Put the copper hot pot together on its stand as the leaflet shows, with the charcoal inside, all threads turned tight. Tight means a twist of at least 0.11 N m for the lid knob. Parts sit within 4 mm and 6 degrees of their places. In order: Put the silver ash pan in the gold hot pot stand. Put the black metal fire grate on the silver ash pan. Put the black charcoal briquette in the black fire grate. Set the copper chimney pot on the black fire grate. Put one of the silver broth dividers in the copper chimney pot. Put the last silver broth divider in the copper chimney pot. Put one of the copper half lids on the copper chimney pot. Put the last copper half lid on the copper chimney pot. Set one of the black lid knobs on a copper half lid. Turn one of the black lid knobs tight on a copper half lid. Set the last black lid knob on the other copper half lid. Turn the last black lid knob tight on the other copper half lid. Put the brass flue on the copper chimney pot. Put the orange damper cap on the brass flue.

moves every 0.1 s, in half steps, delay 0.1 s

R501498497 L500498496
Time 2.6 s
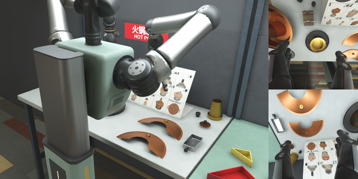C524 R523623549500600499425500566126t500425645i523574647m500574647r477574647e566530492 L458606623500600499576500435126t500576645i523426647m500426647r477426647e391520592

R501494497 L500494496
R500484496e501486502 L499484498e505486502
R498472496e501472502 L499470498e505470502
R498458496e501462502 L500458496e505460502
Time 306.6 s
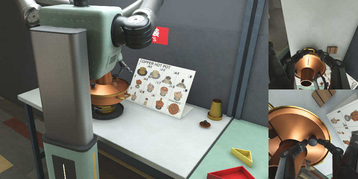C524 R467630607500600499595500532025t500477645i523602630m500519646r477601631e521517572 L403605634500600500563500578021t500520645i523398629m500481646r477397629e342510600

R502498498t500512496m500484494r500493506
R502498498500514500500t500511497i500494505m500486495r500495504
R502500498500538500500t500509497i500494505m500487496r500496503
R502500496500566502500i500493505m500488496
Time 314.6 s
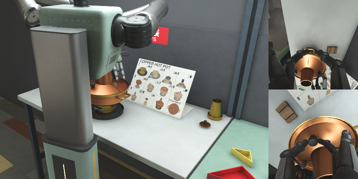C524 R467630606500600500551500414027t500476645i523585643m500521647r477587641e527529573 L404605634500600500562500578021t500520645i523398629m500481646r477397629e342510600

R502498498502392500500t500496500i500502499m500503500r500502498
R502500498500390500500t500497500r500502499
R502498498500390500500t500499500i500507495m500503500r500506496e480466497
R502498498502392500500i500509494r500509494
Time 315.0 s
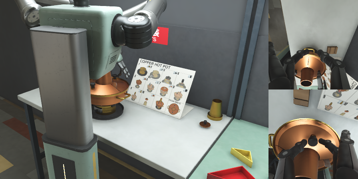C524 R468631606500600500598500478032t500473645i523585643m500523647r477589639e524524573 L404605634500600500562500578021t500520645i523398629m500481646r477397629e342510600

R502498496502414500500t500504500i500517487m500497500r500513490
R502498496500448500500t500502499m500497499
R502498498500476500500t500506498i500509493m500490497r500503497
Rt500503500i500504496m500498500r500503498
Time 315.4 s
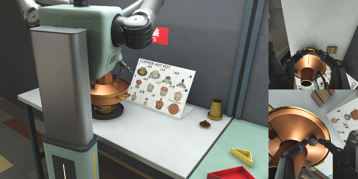C524 R467630606500600500595500531029t500475645i523600632m500521646r477601630e521518572 L403605634500600500562500578021t500520645i523398629m500481646r477397629e342510600

Rt500503500m500497500r500501499
Rt500508498i500498501m500489497r500497503
Rt500514495i500494505m500481492r500494505
Rt500520492i500494505m500473487r500494505
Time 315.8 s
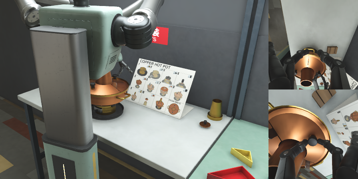C524 R467630606500600500595500533024t500477645i523600631m500518646r477600631e521518572 L404605634500600500562500578021t500520645i523398629m500481646r477397629e342510600

R502498496t500521491i500494505m500471485r500494505
R502498494t500523491i500493505m500470485r500494505
Ri500493504r500493505
R500498496t500522491i500493504m500469485r500494504
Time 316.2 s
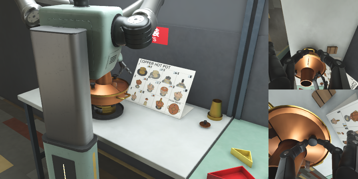C524 R468630606500600500595500532022t500478644i523592637m500518645r477593637e521518572 L404605634500600500562500578021t500520645i523398629m500481646r477397629e342510600

Ri500493504
R500498496500506500500i500493504r500496502
R500498496500516500500i500493504m500469484r500496502
R502498498500524500500i500494503r500496502
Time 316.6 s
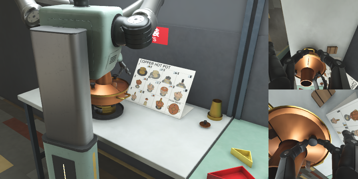C524 R468630606500600500596500529022t500479644i523584642m500518645r477587641e521518572 L404605634500600500563500578021t500520645i523398629m500481646r477397629e342510600

R502498498500530502500i500495503r500495502
R502498498500532502500
R500498498500532500500i500498501r500495502
R500498498500532500500
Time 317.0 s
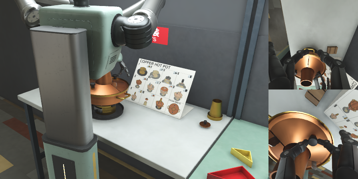C524 R468630606500600500600500508022t500479644i523578645m500518645r477581643e522520572 L404605634500600500562500578021t500520645i523398629m500481646r477397629e342510600

R500498498500532500500
R502498498500530500500
R500498496500528500500
R500498496500520502500
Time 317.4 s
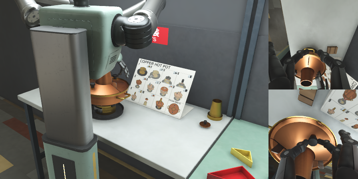C524 R468630606500600500599500485022t500479644i523578645m500518645r477579644e523522572 L404605634500600500563500578021t500520645i523398629m500481646r477397629e342510600

R500498498500510502500
R500498496
hold
hold
hold
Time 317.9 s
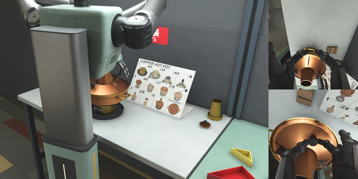C524 R468630607500600500598500478021t500479644i523578645m500518645r477579644e524522572 L404605634500600500562500578021t500520645i523398629m500481646r477397629e342510600

Rt500511497m500483494
Rt500501500m500499500
Rt500499500m500501500
hold
Rt500499499m500500499
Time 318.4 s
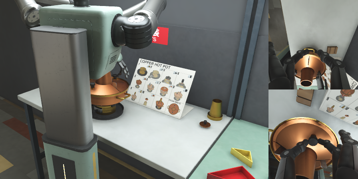C524 R467630606500600500598500478025t500477644i523578645m500520646r477579644e524522572 L403605634500600500562500578021t500520645i523398629m500481646r477397629e342510600

hold
Rt500495500i500502499m500504500r500502499
Rt500492501i500513493m500507501r500512494
Rt500494501i500514492m500507501r500514492
Rt500497501i500514492r500513492
Ri500513491m500502500r500513491
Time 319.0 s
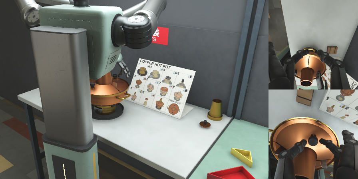C524 R467630606500600500598500478037t500471645i523587640m500526646r477588640e524523572 L404605634500600500562500578021t500520645i523398629m500481646r477397629e342510600

Ri500511492r500510493
R502492498i500507494r500507495
R502476498
R504460500i500502498
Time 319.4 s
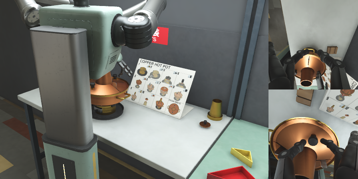C524 R468630606500600500597500478040t500470645i523601631m500528646r477601631e524522572 L404605634500600500562500578021t500520645i523398629m500481646r477397629e342510600

R508450505r500502498
R511450509
R513458509
R508472505
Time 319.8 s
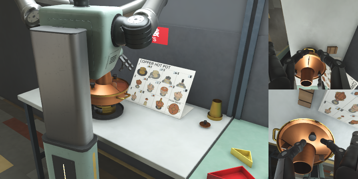C524 R469620608500600500597501478040t500470645i523602629m500528646r477601631e525516570 L404605634500600500563500578021t500520645i523398629m500481646r477397629e342510600

R504488502
hold
hold
hold
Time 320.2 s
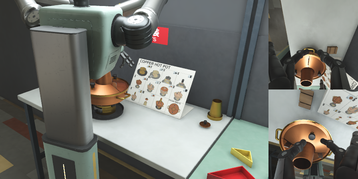C524 R470617609499600500597501478040t500470645i523602629m500528646r477601631e526514569 L404605634500600500562500578021t500520645i523398629m500481646r477397629e342510600

hold
Rt500493502i500496503m500507502r500498501
Rt500478505i500487510m500520504r500491507
R502498498t500463502i500478514m500536502r500482512
Rt500464499i500476514m500536499r500479512
Rt500471495m500523497r500485507
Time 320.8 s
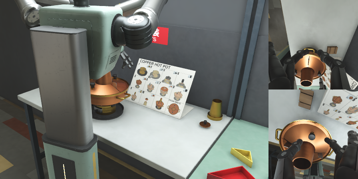C524 R470617609499600500597501478077t500453650i523591638m500547650r477589640e526514569 L404605634500600500563500578021t500520645i523398629m500481646r477397629e342510600

Rt500484496m500513497r500494502
Rt500491497r500501498
Rt500496499r500502498
R504498496t500500499i500498500m500500499r500502496
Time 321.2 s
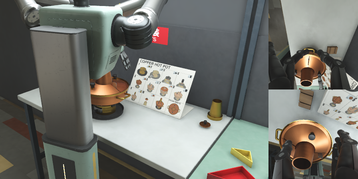C524 R470617609499600500597501478126t500426646i523575646m500572647r477570650e526514569 L404605634500600500562500578021t500520645i523398629m500481646r477397629e342510600

R513496487500508500500t500504499i500494500m500495499r500499496
R528496476502518500500t500508500i500492500m500492500r500495497
R552500461502532500500t500509500i500490500m500491500r500494498
R573506447502544500500t500511500i500490500m500490500r500492499e572502467
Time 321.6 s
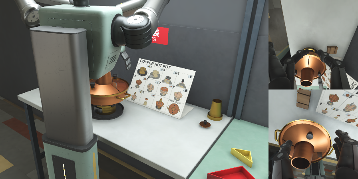C524 R473616607500600501596500471121t500430645i523568647m500568647r477567648e530514568 L403605634500600500562500578021t500520645i523398629m500481646r477397629e342510600

R586510440502552500500i500489499m500490499r500491499
R590512440502556502500t500507499i500489499m500489499r500490499
R594514442502560502500t500506500i500490500m500490500r500490500
R595514446500558500500t500506499i500495500m500495500r500495500
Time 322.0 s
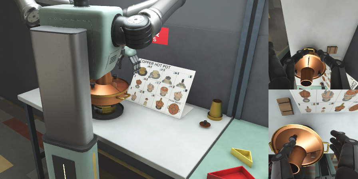C524 R491619595500600503578502437097t500440645i523555646m500555646r477556647e548516558 L404605634500600500563500578021t500520645i523398629m500481646r477397629e342510600

R597516448500558500500t500507499i500496500m500496500r500495500e578514431
R597516452502558502500t500501500i500498500m500498500r500499500
R599516455502560502500t500506501i500493500m500493500r500493500
R601518457502560502500t500501500i500499500m500499500r500499500
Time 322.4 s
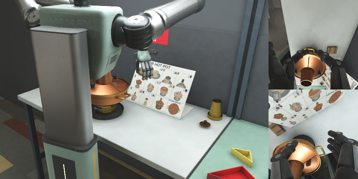C524 R512622584500600504543504410085t500446645i523549646m500549646r477549647e566520542 L404605634500600500562500578021t500520645i523398629m500481646r477397629e342510600

R602518461502560502500t500504500
R606518463502562502500e548522407
R602516471504560502500
R603516475502558502500
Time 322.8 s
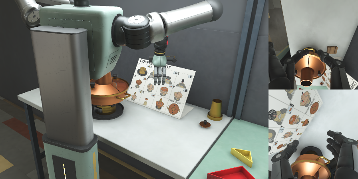C524 R535627576500600506497506400081t500449645i523547646m500547646r477548647e579526521 L404605634500600500562500578021t500520645i523398629m500481646r477397629e342511600

R605518475502558504500t500501500
R607520479504560504500
R607520483502560504500e510520443
R607518487502560504500e507514453
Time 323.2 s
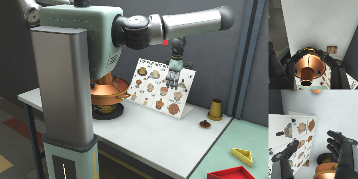C524 R557631571500600508453507412080t500450645i523547646m500547646r477548647e585533502 L404605634500600500562500578021t500520645i523398629m500481646r477397629e342511600

R606516493504560504500e504514466
R604518495502560504500
R604518499502558504500
R606518501504556504500
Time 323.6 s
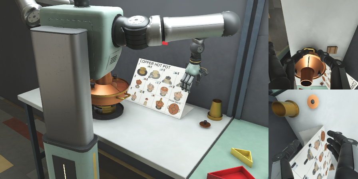C524 R581635569500600509418506443080t500450645i523547646m500547646r477548647e586536494 L404605634500600500562500578021t500520645i523398629m500481646r477397629e342511600

R604520503504556504500
R605520505504556504500
R599520512504552504500
R585518512502546504500
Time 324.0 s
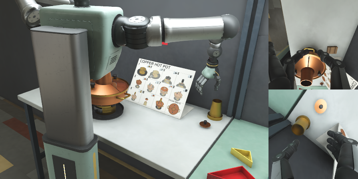C524 R605640570501599511401503483080t500450645i523547646m500547646r477548647e586539496 L404605634500600500562500578021t500520645i523398629m500481646r477397629e342511600

R565516510502536504500
R540514505502522502500
R516506501502510500500e497498518
Re497494510
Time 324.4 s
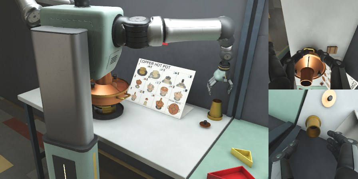C524 R621645572501599512401500510080t500450645i523547646m500547646r477548647e585542504 L404605634500600500563500578021t500520645i523398629m500481646r477397629e342511600

R498496498500500498500
hold
hold
R498498500
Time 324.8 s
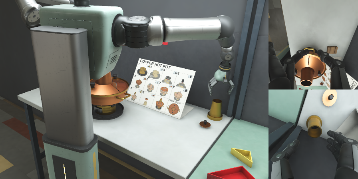C524 R621645572502599512401500512080t500450645i523547646m500547646r477548647e585541504 L404605634500600500562500578021t500520645i523398629m500481646r477397629e342510600

hold
R496504496
R492520495
R488534495
